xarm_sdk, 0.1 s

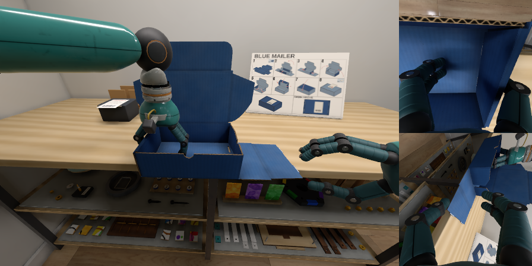R 389 -226 53, 47 76 -46, 25 39 89, 59, tips 0 -39 145, 12 37 146, -12 38 146. L 486 97 21, 1 5 -100, 5 100 5, 75, tips 0 48 145, 12 -44 146, -12 -44 146. Base. Head 0 30. Camera 197 0 247, 87 0 -49, 0 -100 0
right.set_servo_cartesian([388.9, -226.2, 53.3, 117.4, -0.5, 148.0])
right.set_gripper_position(398)
right.move_thumb(0.0, -38.6, 145.5)
right.move_index(11.5, 37.4, 146.5)
right.move_middle(-11.5, 37.8, 146.3)
left.set_servo_cartesian([486.4, 96.7, 21.2, 177.3, 0.2, 177.2])
left.set_gripper_position(507)
left.move_thumb(0.0, 48.2, 145.2)
left.move_index(11.5, -44.1, 146.1)
left.move_middle(-11.5, -44.2, 146.2)
base.move(0.0, 0.0, 0.0)
head.move(-0.1, 29.7)

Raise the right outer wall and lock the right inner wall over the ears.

right.set_servo_cartesian([388.9, -227.3, 47.3, 117.7, -0.6, 147.6])
right.set_gripper_position(401)
right.move_thumb(0.0, -38.9, 145.5)
right.move_index(11.5, 37.8, 146.5)
right.move_middle(-11.5, 38.2, 146.4)
left.set_servo_cartesian([486.4, 97.7, 14.2, 176.4, 0.0, 177.4])
left.set_gripper_position(515)
left.move_thumb(0.0, 46.6, 146.0)
left.move_index(11.5, -47.1, 147.1)
left.move_middle(-11.5, -47.2, 147.1)
base.move(0.1, 0.0, 0.0)
